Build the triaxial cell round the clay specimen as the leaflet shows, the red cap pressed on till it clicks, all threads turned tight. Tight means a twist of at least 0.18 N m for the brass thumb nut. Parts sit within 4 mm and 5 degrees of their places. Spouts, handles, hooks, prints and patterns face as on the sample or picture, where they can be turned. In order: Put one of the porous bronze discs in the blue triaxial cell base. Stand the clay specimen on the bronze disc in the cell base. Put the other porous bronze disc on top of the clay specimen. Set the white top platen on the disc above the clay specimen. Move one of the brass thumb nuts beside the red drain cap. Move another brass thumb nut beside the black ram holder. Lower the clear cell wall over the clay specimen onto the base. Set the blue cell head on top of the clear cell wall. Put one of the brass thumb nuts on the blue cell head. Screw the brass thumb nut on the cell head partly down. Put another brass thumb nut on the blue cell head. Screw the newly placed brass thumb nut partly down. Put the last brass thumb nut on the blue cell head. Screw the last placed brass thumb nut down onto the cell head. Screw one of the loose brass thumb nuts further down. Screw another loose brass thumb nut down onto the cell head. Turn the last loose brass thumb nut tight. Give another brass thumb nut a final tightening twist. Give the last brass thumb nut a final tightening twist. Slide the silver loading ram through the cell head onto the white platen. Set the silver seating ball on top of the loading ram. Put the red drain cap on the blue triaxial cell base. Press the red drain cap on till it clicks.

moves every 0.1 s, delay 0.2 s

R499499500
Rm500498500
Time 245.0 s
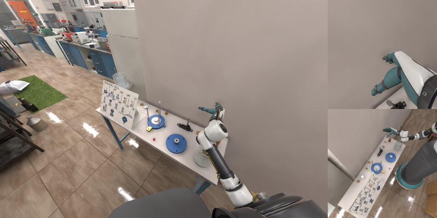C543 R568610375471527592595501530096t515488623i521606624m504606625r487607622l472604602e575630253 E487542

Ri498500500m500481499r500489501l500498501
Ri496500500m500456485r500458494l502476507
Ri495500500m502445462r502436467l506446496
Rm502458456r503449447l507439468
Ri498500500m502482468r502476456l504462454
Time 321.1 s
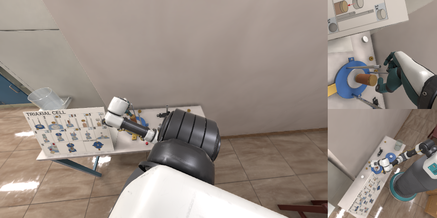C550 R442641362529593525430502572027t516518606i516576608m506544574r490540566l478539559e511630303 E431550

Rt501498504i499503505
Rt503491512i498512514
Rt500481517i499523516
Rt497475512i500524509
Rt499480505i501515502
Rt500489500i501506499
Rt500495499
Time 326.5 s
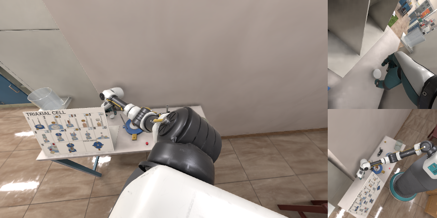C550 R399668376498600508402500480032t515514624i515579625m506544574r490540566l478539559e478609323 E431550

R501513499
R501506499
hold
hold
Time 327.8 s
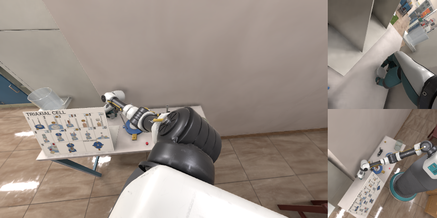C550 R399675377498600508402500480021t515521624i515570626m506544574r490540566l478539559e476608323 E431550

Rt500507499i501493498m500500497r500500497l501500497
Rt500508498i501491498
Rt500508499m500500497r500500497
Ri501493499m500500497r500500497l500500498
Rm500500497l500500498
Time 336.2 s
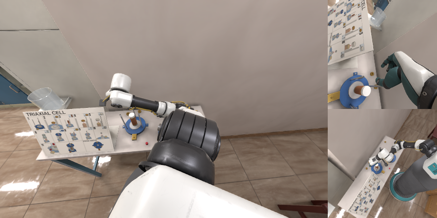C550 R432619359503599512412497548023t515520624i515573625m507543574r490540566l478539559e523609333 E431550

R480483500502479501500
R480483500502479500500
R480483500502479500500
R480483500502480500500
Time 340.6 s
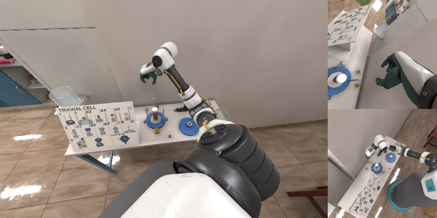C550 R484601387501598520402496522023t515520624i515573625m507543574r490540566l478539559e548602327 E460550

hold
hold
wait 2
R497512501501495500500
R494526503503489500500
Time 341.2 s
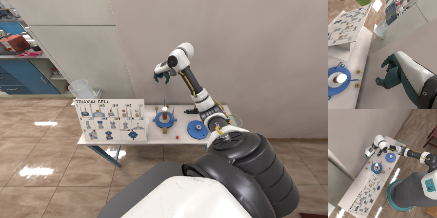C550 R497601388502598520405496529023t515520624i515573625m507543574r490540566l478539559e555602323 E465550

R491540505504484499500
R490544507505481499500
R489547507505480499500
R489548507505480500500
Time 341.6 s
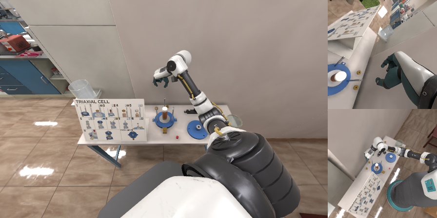C550 R494612390500597523401496515023t515520624i515573625m507543574r490540566l478539559e555605321 E465550

R489548506505480500500
R490548507505479500500
R490547507505479499500
R490547507505480499500
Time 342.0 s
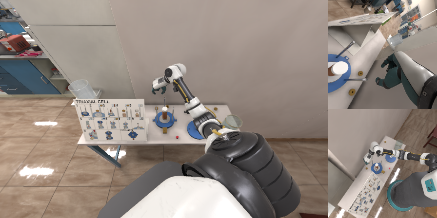C550 R490631393493596528401496488023t515520624i515573625m507543574r490540566l478539559e549610318 E465550

R490549506505481499500
R491550506505483499500
R493547504504487500500
R496541502502492500500
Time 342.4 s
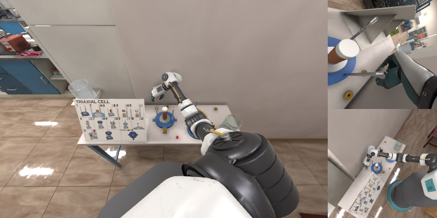C550 R486650397486594531407499462023t515520624i515573625m507543574r490540566l478539559e539611319 E465550

R499533500501496500500
R499525499
R500514498
hold
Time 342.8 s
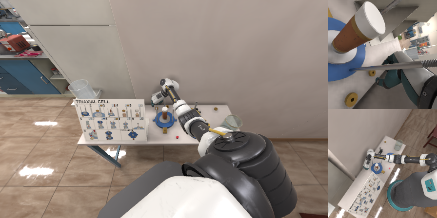C550 R485666398483593531412499453023t515520624i515573625m507543574r490540566l478539559e531609321 E465550

hold
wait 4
R501497498
hold
hold
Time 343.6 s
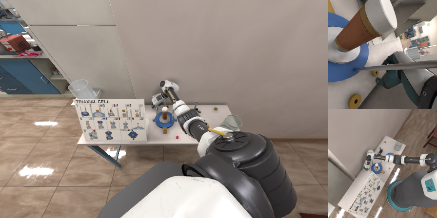C550 R485669398483593531412500453023t515520624i515573625m507543574r490540566l478539559e530608321 E465550

hold
R500505499
R499512499
R499515498501499499500
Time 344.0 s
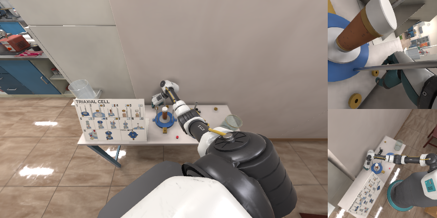C550 R485669398483593531412500453023t515520624i515573625m507543574r490540566l478539559e530609321 E465550

R499512498
R500506498
hold
hold
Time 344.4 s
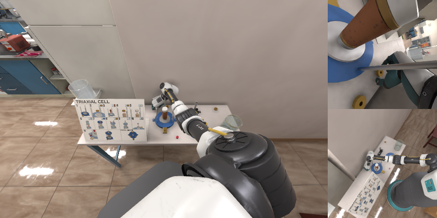C550 R485675398483593532412501452023t515520624i515573625m507543574r490540566l478539559e528607322 E465550

Rt500505500i500495500
hold
Ri500495500
Rt500504500i500495500
Ri500495500
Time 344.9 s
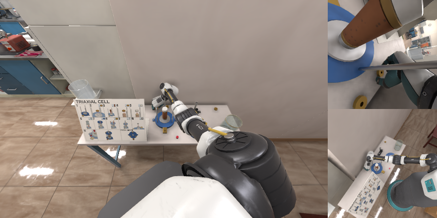C550 R485675398483593532412501452018t515524624i515569625m507543574r490540566l478539559e527607322 E465550

Rt500503500i500495500
Ri500497499
Rt501507498i501493498m500500498r500500498l501500499
Rt501512496i502489496m500500497r500500497l501500497
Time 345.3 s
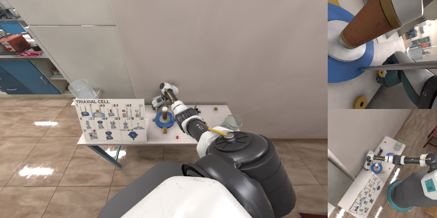C550 R485675398483593532412501452014t515526624i515565626m507543574r490540566l478539559e527607322 E465550

Rt501513497m500500497
Rt501513497i501488497m500500497r500500497l501500497
Rm500500497r500500497l501500498
Rm500500497l500500498
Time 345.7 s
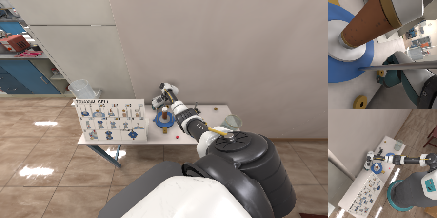C550 R485675398483593532412501452012t515527624i516564625m507544572r490540563l479539557e527607322 E465550

Rm500500497r500500497l500500498
hold
Ri502488496m500500497r500501497l500501498
R500491499
R500479499m500500497r500501498l500501498
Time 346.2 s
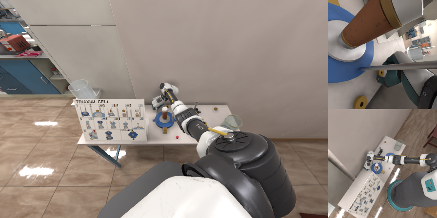C550 R485675398483593532412501452011t515528624i515564625m507544567r490540559l479539554e527607322 E465550

R500464499
R500451498
R500443499501502500500m500501499r500501499l500501499
R499442500502506500500
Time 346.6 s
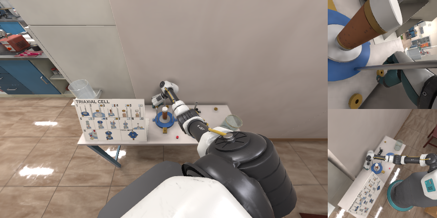C550 R485669398483593532412501452012t515527624i515564625m507544564r490541557l478541552e530609321 E465550

R499446502505510501500
R499450502509513502500r499502499
R505458501510515502500
R513468500509518501500
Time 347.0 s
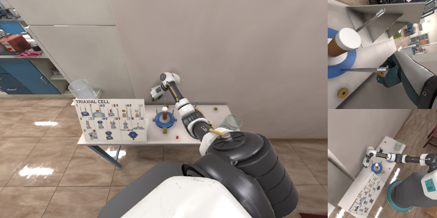C550 R485648399486592536409502458012t515527624i515564625m507545563r490542556l478542551e536610319 E465550

R521479499506519501500
R525486499505520501500
R528491498503520501500
R531496497502521501500
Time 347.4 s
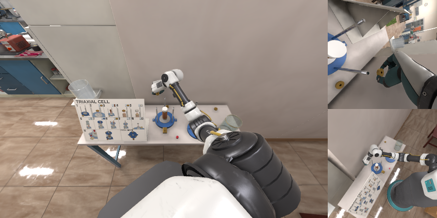C550 R489635400494587549402504480012t515527624i515564625m507545563r490543556l478542551e546613315 E465550

R532500496502521501500
R532500495503521501500
R532501494503520502500
R533502492503520503500
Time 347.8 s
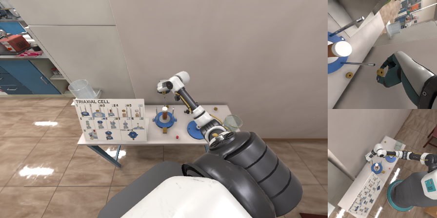C550 R501633400506586551400503507012t515527624i515564625m507545563r490543556l478542551e558614309 E465550

R535510488502520503500
R536519482500519502500
R536528476498516500500
R533534472496513499500
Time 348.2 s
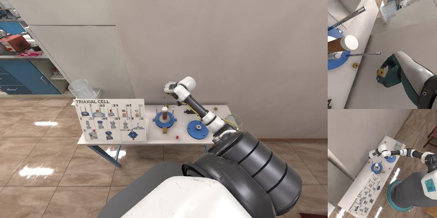C550 R514635397517584551406499534012t515527624i515564625m507545563r490543556l478542551e572612302 E465550

R530536468495510499500
R528536464495508499500
R526534461495506499500
R523532457494505499500
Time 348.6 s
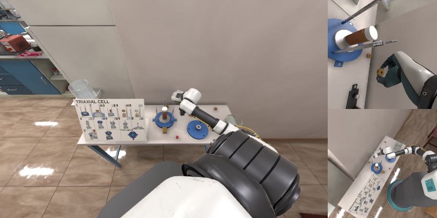C550 R528648387526586544414501550012t515527624i515564625m507545563r490543556l478542551e585608293 E465550

R518529454493503500500
R510525451493499501500
R498518451494494503500
R483509452495488505500
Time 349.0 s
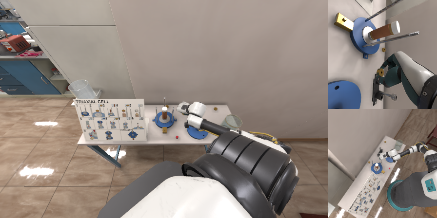C550 R537661371529589535417505556012t515527624i515564625m507545563r490543556l478542551e596601284 E465550

R474506458496486506500
R474509467498487506500
R481515480499491504500
R489519490499495502500
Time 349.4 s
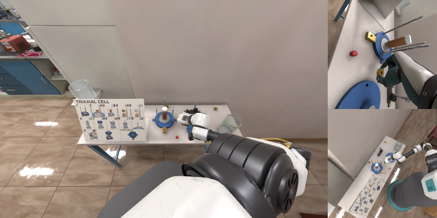C550 R533666353520592533411504545012t515527624i515564625m507545563r490543556l478542551e601597276 E465550

R495517497499498501500
R498510500
hold
hold
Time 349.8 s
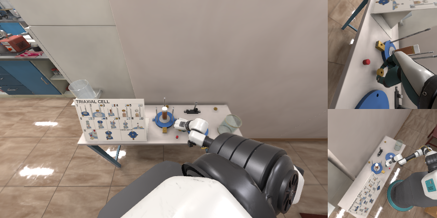C550 R528673347514593533407501537012t515527624i515564625m507545563r490543556l478542551e596606267 E465550

hold
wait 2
R498499500
R498500501
hold
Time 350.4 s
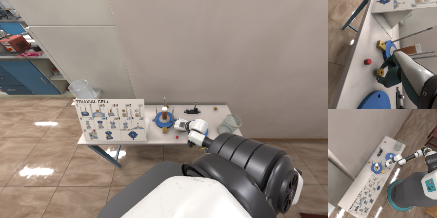C550 R528674348513593533407500537012t515527624i515564625m507545563r490543556l478542551e595607267 E465550

hold
R498499500
hold
hold
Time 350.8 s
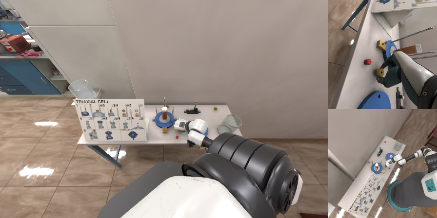C550 R528674348513593533407500537012t515527624i515564625m507545563r490543556l478542551e595608267 E465550

R499501500
R499503500
hold
hold
hold
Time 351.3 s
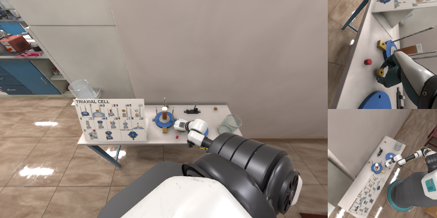C550 R528675348514593533407500537012t515527624i515564625m507545563r490543556l478542551e594608266 E465550

Rt500510498i501491498
Rt500503499i500497499
Rt500499500i500501500
Rt500497500i500503500
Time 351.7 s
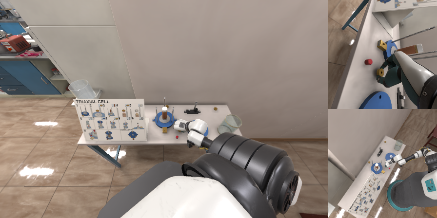C550 R528675348513593533407500537012t515527624i515564625m507545563r490543556l478542551e594609266 E465550

Rt500495500i500505500
Rt500494500i500507500m500499505r500498504l500499504
Rt501497500i500505500m500498507r500499504l500499503
Rm499498507r500498507l501498506
Rm499500506r500499504l501499503
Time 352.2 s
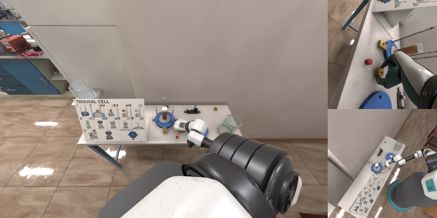C550 R528675348513593533407500537020t514522624i515570625m507544564r490543556l478541551e594609266 E465550

Rr500500503l500500503
Rm500500502r500500502l500500502
Rm500501502r500500502
Rr500500502
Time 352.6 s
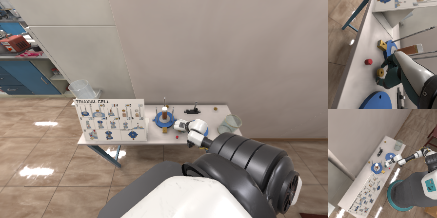C550 R528675348513593533407500537022t515521624i515573625m506543573r490541563l478540557e594609266 E465550

Rr500500502l501500501
R500492502500501499500
R504479506501502498500r500499501
R511473516501506496500t500499500
R521477530502511494500
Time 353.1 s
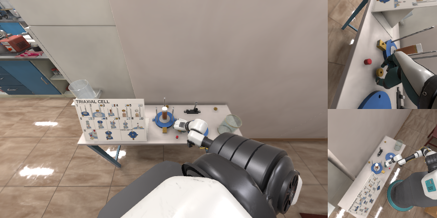C550 R528673348514593533407501538022t515521624i515573625m506544574r490541566l479540559e594608267 E465550

R522483543503514494500
R516483551505513494500
R503478553506508496500
R491473550507503497500
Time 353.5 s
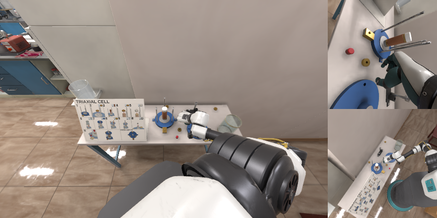C550 R536665360525591533414505550023t515521624i515573625m506544574r490540566l479540559e600598278 E465550

R481469546507499499500
R475467542507496500500
R472464538506494500500
R470462535505492501500
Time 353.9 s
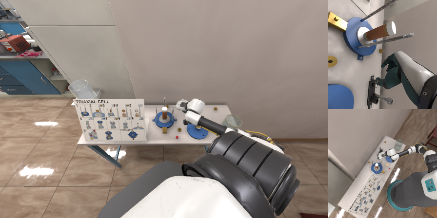C550 R533655379529587539416504554023t515520624i515573625m506544574r490540566l479540559e592604286 E465550

R467462531505489501500
R463463528504486500500
R462469522502483499500
R464478515500481498500
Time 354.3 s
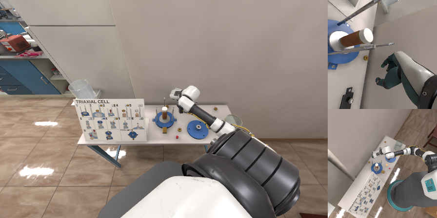C550 R521641393523585548410499544023t515520624i515573625m506544574r490540566l479540559e581610296 E465550

R471488509500479498500
R479495505500479499500
R488499502500479500500
R494501500500479500500
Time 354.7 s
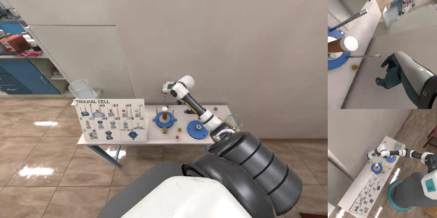C550 R509634399512584553402501520023t515520624i515573625m506544574r490540566l479540559e568613305 E465550

R497501500501479501500
R498501501501479501500
R500500503501480501500
R501500504501480501500
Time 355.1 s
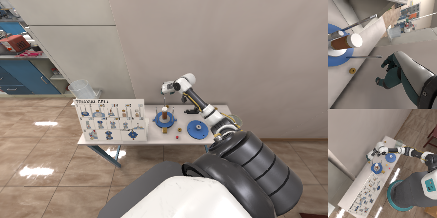C550 R505635399497584554400501492023t515520624i515573625m506544574r490540566l479540559e568610309 E465550

R503502504501479500500
R505504504500479500500
R505512505500480500500
R505526505500482501500
